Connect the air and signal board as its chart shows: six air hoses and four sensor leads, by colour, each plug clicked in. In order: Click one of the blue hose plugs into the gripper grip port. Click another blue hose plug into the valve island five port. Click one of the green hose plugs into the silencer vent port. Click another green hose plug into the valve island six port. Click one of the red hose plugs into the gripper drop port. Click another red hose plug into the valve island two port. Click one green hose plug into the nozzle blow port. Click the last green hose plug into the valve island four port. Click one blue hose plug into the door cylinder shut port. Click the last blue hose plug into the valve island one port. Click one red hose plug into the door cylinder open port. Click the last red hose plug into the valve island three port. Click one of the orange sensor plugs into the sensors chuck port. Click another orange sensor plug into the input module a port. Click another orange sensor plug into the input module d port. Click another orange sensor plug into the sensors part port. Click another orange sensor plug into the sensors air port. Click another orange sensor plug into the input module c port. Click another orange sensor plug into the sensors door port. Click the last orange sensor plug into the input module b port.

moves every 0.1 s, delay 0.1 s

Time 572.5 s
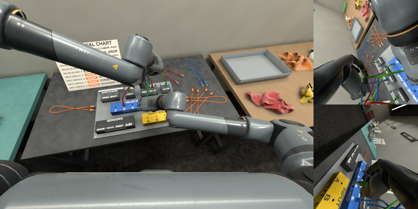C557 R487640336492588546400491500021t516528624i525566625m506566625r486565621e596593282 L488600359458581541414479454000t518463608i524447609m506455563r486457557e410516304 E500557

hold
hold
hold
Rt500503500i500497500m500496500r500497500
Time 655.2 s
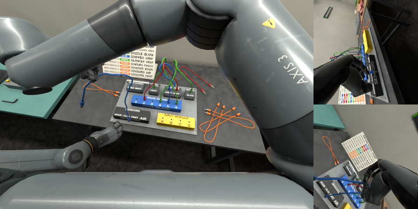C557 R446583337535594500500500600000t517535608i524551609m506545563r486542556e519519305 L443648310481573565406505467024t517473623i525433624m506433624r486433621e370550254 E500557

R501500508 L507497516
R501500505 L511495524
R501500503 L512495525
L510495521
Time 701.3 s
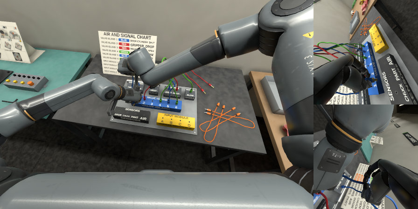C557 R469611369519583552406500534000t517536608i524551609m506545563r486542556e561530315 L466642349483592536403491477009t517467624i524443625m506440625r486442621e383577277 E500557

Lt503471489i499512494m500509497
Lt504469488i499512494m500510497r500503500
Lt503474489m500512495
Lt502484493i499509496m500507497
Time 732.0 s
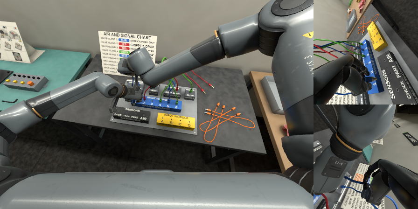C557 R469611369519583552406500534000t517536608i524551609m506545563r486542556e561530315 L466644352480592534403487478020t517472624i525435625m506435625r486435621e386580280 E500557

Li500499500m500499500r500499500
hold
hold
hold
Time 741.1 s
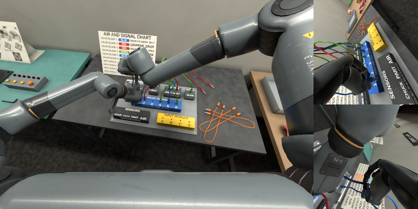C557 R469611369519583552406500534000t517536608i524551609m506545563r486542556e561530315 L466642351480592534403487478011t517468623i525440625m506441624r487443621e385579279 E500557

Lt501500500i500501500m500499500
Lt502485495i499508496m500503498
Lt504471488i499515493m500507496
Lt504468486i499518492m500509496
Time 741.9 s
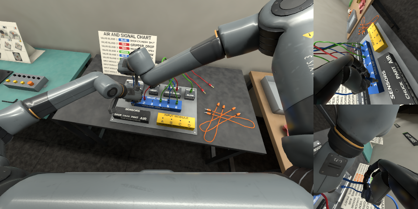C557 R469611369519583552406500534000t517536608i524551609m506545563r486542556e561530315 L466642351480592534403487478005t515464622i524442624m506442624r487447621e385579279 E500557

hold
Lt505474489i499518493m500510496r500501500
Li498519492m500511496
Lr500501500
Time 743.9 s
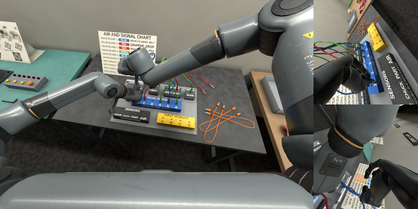C557 R469611369519584552406500534009t517528608i526564609m506544574r487541567e561530315 L466642351480592534403487478003t513463623i524445625m506441626r487451621e385579279 E500557

R500499500 Lt509463481i498524488m500516492r500502499
hold
R499496498
R499491495
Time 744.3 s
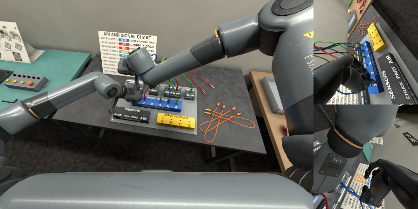C557 R469611369519584552406500534010t517528608i526565609m506544575r487540567e561530315 L466642351480592534403487478003t513463623i524445625m506442626r487451621e385579279 E500557

R498485492
R497480489
R498478489
R500479491
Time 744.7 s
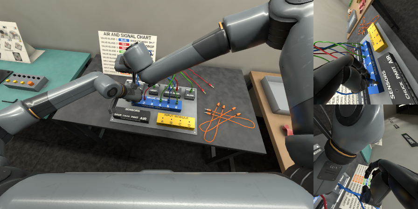C557 R467604366519583552406500534010t517528608i526565609m506544575r487540567e561525314 L466642351480592534403487478003t513463623i524445625m506442626r487451621e385579279 E500557

R507483500499501500500
R516489513497503501500e509490495
R523495527496504501500e510493496 L498503503503502497500
R527498539496504501500e508496497 L494507507507505493500
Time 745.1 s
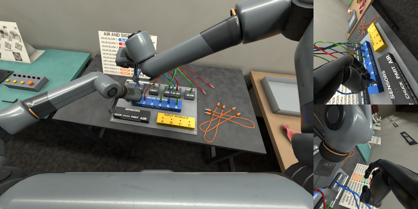C557 R472597368519585549407500537010t517528608i526565609m506544575r487540567e564520312 L466642351481592535403488478003t513463623i524445625m506442626r487451621e385579279 E500557

R529500541496504502500e508498497 L490509510510507490500
R531500537496504502500 L489510511511507489500
R536500525497504502500 L493509512511507489500
R543500511497504502500 L497508513511507489500
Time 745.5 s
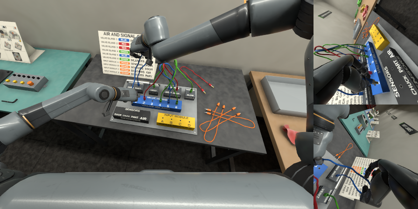C557 R486597384520588543409500542010t517528608i526565609m506544575r487540567e568518310 L463646356498587549401505487003t513463623i524445625m506442626r487451621e383581272 E500557

R548502498496504502500 L499508515510506490500
R551502490496504502500e535492482 L500509516509504492500
R552502486496504501500 L501511515506503495500
R551501486496504501500 L501512513504502497500
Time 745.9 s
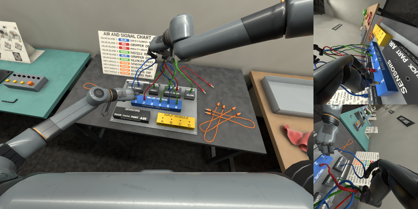C557 R506598382519591537412499547010t517528607i526565609m506544575r487540567e581517305 L463649363514580559402519497003t512463623i524445625m506442626r487451621e388594264 E500557

R551503486496504502500 L501512509
R552503486496504502500 L501512505
R552502485495504502500 L501510502
R551501485495504502500 L501508500
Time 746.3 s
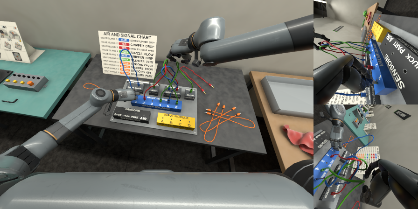C557 R529599376518593530415499553010t517528607i526565609m506544575r487540567e597515293 L463655367516578561402521499003t512463623i524445625m506441626r487452621e394601265 E500557

R550502485496504502500e529506469 L499506499500500500500
R550503484496504501500e530511466 L499506499
R551504483496504501500e526510464
R549503481496504502500e523511462
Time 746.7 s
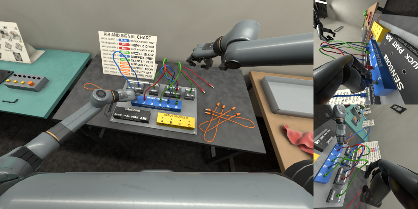C557 R551600368516596524418499558010t517528607i526565609m506544575r487540567e609517279 L463655367517577562402522499003t511463623i524446625m506441626r487452621e395602265 E500557

R548502479495504502500 L499506500
R548502479495504502500
R548501480496504502500
R548502480496505502500
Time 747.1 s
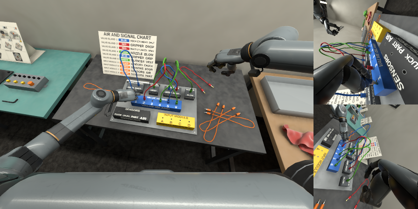C557 R572601358514597518422499562010t517528607i526565609m506544575r487540567e618522262 L463655367516577562402522499002t511463622i524446625m506441626r487451621e395602265 E500557

R549502480496505502500
R549503479496504502500
R547502478495504503500
R545502476495504503500
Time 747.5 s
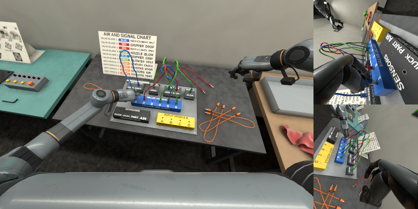C557 R593602348511599513426499568010t517528607i526565609m506544575r487540567e622527246 L463655367516577562402522499002t511463622i524446625m506441626r487451621e395602265 E500557

R537502471496504502500
R529502464496504502500e498517461
R520501457496504503500
R513501452496504503500
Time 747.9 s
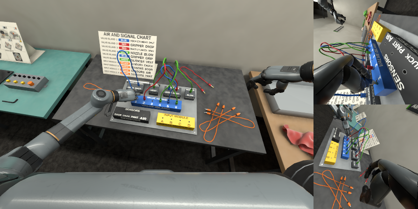C557 R608603332507600507431499572010t517528607i526565609m506544575r487540567e621532230 L463655367516577562402522499002t511463622i524446625m506441626r487451621e395602265 E500557

R511502450496504503500e484510453
R510501452496504503500e481498459
R511501460496503503500e483491470
R511501473497502502500e488488483
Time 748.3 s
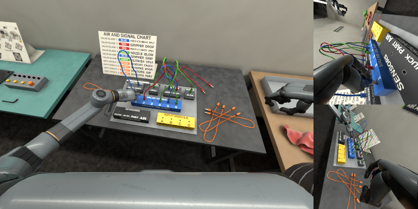C557 R613603311502600503435499576010t517528607i526565609m506544575r487540567e614536211 L463655367516577562402522499002t511463622i524446625m506441626r487451621e395602265 E500557

R508501486498502501500e494491494
Re498495499
hold
R500500501499500500500
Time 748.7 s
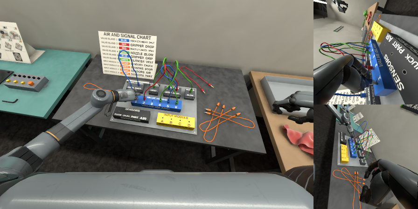C557 R615603305501600501437499577010t517528607i526565609m506544575r487540567e611533205 L463655367516577562402522499002t511463622i524446625m506441626r487451621e395602265 E500557

R500500501
hold
hold
R499500502
R498500503
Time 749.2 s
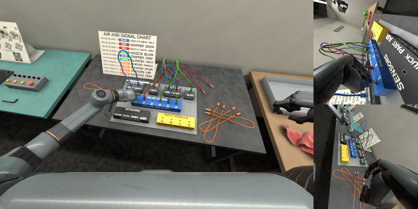C557 R615603305501600501437500577010t517528607i526565609m506544575r487540567e611533205 L463655367516577562402522499002t511463622i524446625m506441626r487451621e395602265 E500557

hold
hold
L499505500499500500500
L498502501497502495500
L497498501496504490500
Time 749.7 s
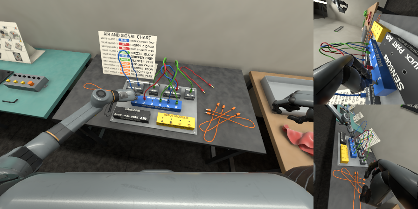C557 R615603305501600501437500577010t517528607i526565609m506544575r487540567e611533206 L463655367517577562402522499002t511463622i524446625m506441626r487451621e395602265 E500557

L497498501496505488500
R500500500 L497499501497505488500
L498500500498503492500
L500502500
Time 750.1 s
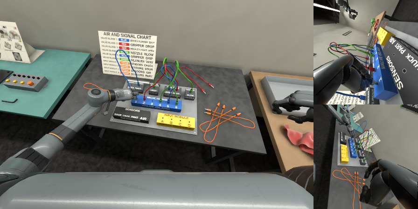C557 R615603305501600500437500577010t517528607i526565609m506544575r487540567e611533205 L463654367533576556407538504002t511463623i524446625m506441626r487451621e399605264 E500557

L501502501
L501502502
L502502502
L502502502
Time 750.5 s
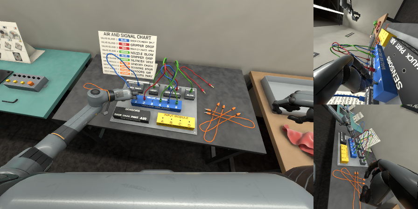C557 R615603305501600501437500577010t517528607i526565609m506544575r487540567e611533205 L463655367536576555408540504002t511463623i524446625m506441626r487451621e400606265 E500557

L502502503
L502502503
L503503503
L503503503
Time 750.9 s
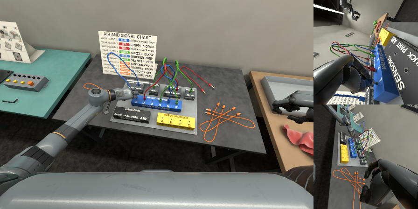C557 R615603305501600501437500577010t517528607i526565609m506544575r487540567e611533205 L464655368536576555408540504002t511463623i524446625m506441626r487451621e401606266 E500557

L501504501
L499503499
L499504498
L499504499
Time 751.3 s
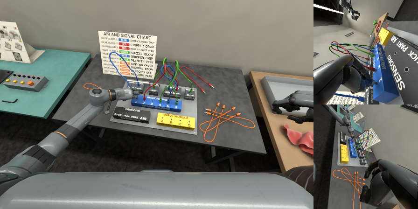C557 R615603305501600501437500577010t517528607i526565609m506544575r487540567e611533205 L464656369535576555408540504002t511463623i524446625m506441626r487451621e402606267 E500557

hold
hold
hold
hold
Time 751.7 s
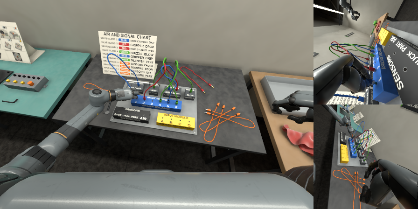C557 R615603305501600501437500577010t517528607i526565609m506544575r487540567e611533205 L464656369536576555408540504002t511463622i524446625m506441626r487451621e402607266 E500557

hold
L499501501t510464483i498522489m500515494r500501500
L499500501t508474489i499515493m500511495r500497500
L499500501t506494498i500500498m500501498r499492500
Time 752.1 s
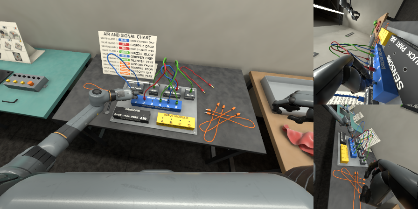C557 R615603305501600501437500577010t517528607i526565609m506544575r487540567e611533205 L464656369536576555408540504002t511463623i524446625m506441626r487451621e402607266 E500557

Lt505508501i501490500m500494498r499488500
Lt505510501i501489500m500493499r499490499
L501500500500499502500t505510501i501490500m500494499r499491500
L503501500501496511500t502506500i500495500r499494500
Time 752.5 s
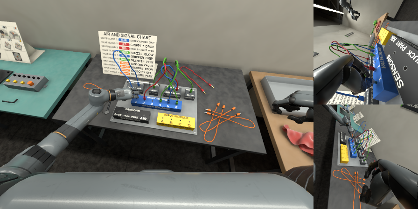C557 R615603305501600500437500577010t517528607i526565609m506544575r487540567e611533205 L464656369535576555408540504014t516468623i525438625m506436625r486441621e402606266 E500557

L504501500502494520500t500501500i500499500m500499500
L505501500503493523500i500501500m500501500
L504501500504493521500
L502501500503495513500
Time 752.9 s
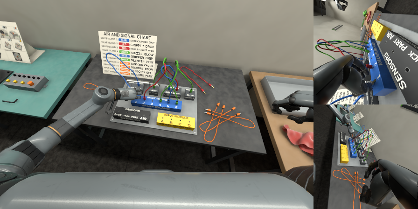C557 R615603305501600501437500577010t517528607i526565609m506544575r487540567e611533205 L465657369511580559401516497022t517473624i525434625m506433624r486435621e395599270 E500557

hold
hold
hold
hold
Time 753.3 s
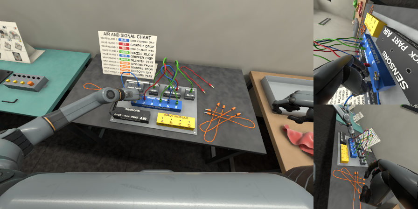C557 R615603305501600500437500577010t517528607i526565609m506544575r487540567e611533205 L465657369499579561400505493021t517472624i525434625m506434624r486435621e391592275 E500557

hold
hold
hold
hold
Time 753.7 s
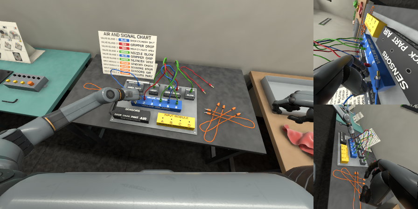C557 R615603305501600500437500577010t517528607i526565609m506544575r487540567e611533205 L465657369499579561400505493021t517472624i525434625m506434624r486435621e391592275 E500557

Lt500495500i500505500m500505500r500505500
hold
Lt500495500i500505500r500505500
Lt500495500i499505500m500505500r500505500
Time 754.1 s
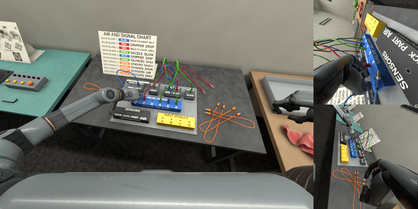C557 R615603305501600500437500577010t517528607i526565609m506544575r487540567e611533205 L465657369499579561400505493015t517469624i525437625m506438624r486438621e391592275 E500557

Lt500495500i500505500m500505500r500505500
Lt500495500i499505500m500505500r500505500
Lt500495500i499506500m500505500r500505500
Lt500495500i499506500m500505500r500505500
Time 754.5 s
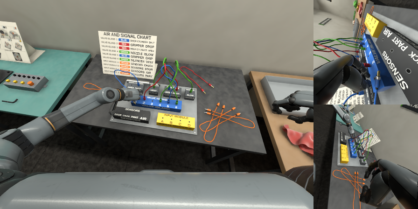C557 R615603305501600500437500577010t517528607i526565609m506544575r487540567e611533205 L465657369499579561400505493004t517464624i524443625m506443624r487444621e391592275 E500557

Li500503500m500502500
Lt501490497i499506498m500503499
Lt503477490i499514494m500507497
Lt505466482i498521490m500510495
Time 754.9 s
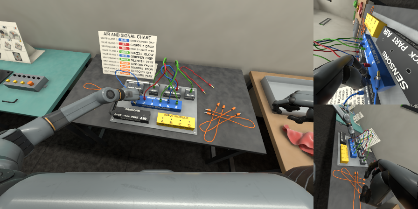C557 R615603305501600500437500577010t517528607i526565609m506544575r487540567e611533205 L465657369499579561400505493000t517459624i524447625m506447624r487448621e391592275 E500557

Lt504473487i499518492m500508496
Lt503483492i499512495m500504498
Lt502492496i499508497m500502499
Lt501500499i500503499m500499500
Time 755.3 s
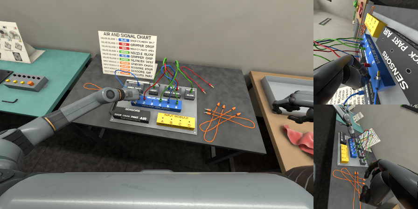C557 R615603305501600500437500577010t517528607i526565609m506544575r487540567e611533205 L465657369499579561400505493000t516455622i524448625m506449624r487449621e391592275 E500557

Lt500501499i500501499
hold
hold
Lm500500501
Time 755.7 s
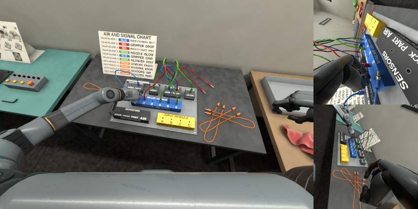C557 R615603305501600500437500577010t517528607i526565609m506544575r487540567e611533205 L465657369499579561400505493000t516458622i524447625m506448624r487449621e391592275 E500557

Lt500499500
L500495496t500501500i500501500m500499501r500499500
L499487489t500506501i501494501m500493501r499494500
L497482484500499500500t500513501i501488501m500487501r499492499
L495482481500498500500t500514501i501486501m500487500r499488500
